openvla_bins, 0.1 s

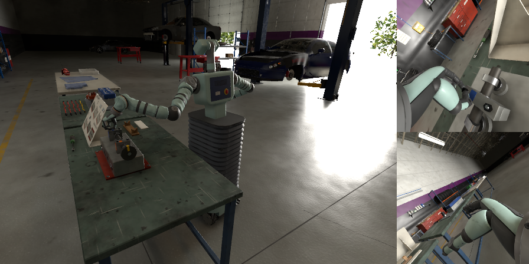R 44 -337 2160, -85 23 -47, -52 -42 74, 81, tips 13 -10 103, 18 89 104, 3 90 105. L -524 -10 1289, -2 92 38, 99 -5 16, 1, tips 15 -29 90, 15 -47 92, 6 -38 53. Base. Camera 666, 2 -92 -38

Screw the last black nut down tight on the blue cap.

128 128 128 128 128 128 255 128 128 128 128 128 128 128 128 128 128 129 128 128 128 128 0 128 128 128 128 128 128 128 128 128 128 128 128
